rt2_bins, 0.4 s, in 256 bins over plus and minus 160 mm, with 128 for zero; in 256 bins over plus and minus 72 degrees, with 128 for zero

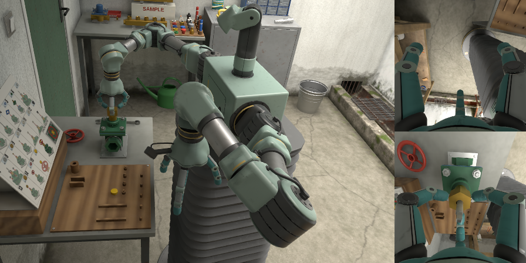R 394 -373 181, 3 -2 -100, -79 61 -4, 49, tips 0 -33 133, 28 16 133, -28 17 133. L 278 298 366, 0 0 -100, 50 -87 0, 142, tips 0 82 147, 71 -41 147, -71 -41 147. Base. Camera 487 890 967, -29 -77 -57, -95 29 9

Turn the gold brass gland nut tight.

0 128 128 128 128 129 158 166 128 128 128 128 128 128 128 128 128 128 128 128 128 128 128 0 128 128 128 128 128 128 128 128 128 128 128 128
